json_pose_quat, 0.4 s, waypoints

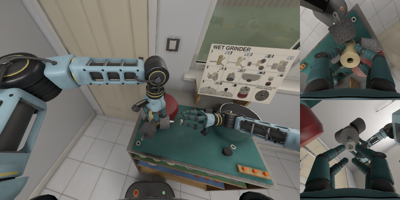R 396 -168 1034, 2 100 6, -87 -1 50, 22, tips 19 -18 131, 19 20 132, -19 12 130, -19 -12 130. L 387 -21 1070, 0 0 -100, 81 59 0, 18, tips 19 18 130, 19 -17 130, -19 -16 130, -19 16 130. Base. Camera 136 -3 1442, 68 -1 -73, -1 -100 0
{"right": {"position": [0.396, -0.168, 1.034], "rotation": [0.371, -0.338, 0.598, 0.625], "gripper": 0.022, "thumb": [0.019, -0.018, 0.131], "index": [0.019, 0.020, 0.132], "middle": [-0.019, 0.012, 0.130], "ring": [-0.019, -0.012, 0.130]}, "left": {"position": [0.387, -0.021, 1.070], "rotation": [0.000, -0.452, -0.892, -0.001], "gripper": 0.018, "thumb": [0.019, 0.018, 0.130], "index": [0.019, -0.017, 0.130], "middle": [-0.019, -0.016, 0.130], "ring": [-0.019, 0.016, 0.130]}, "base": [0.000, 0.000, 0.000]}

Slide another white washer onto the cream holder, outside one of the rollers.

{"right": {"gripper": 0.007, "thumb": [0.019, -0.016, 0.131], "index": [0.019, 0.016, 0.131], "middle": [-0.019, 0.011, 0.130]}, "left": {"position": [0.386, -0.018, 1.075], "gripper": 0.003, "thumb": [0.017, -0.008, 0.116], "index": [0.027, 0.022, 0.103], "middle": [-0.011, 0.021, 0.105], "ring": [-0.011, -0.021, 0.105]}}
